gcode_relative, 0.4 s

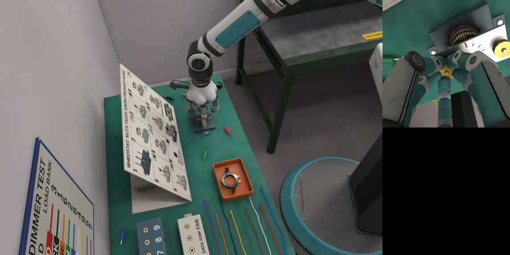R 687 35 90, 0 0 -100, -85 -53 0, 14, tips 0 -15 146, 14 -7 146, 11 11 147, -11 10 146, -14 -4 146. Camera 555 717 884, 16 -60 -78, -98 -17 -7

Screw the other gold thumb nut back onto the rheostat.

G91 G1 X0.1 Y-0.5 Z-0.2 A0.0 B0.0 C0.0 S14.7
M100 (thumb) 0.0 -12.2 6.2
M100 (index) 15.1 -13.8 11.3
M100 (middle) 15.8 11.9 10.5
M100 (ring) -10.4 14.7 10.0
M100 (little) -20.0 2.1 10.8
